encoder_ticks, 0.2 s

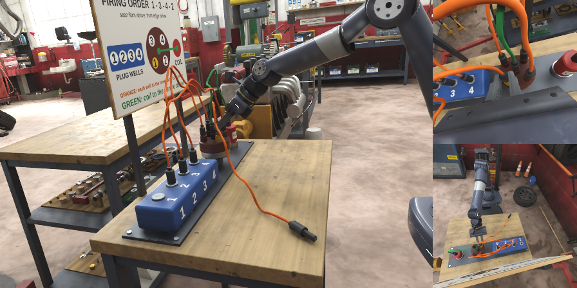R joints 24 37 72 27 30 -37, 675 -224 947, 71 -8 -70, -10 -99 0, 17. Torso joints 377. Camera 488 740 1221, 20 -93 -32, -98 -17 -10
2326,2465,2871,2354,2386,1625,17,377

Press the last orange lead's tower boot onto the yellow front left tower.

2326,2474,2877,2363,2378,1616,0,377
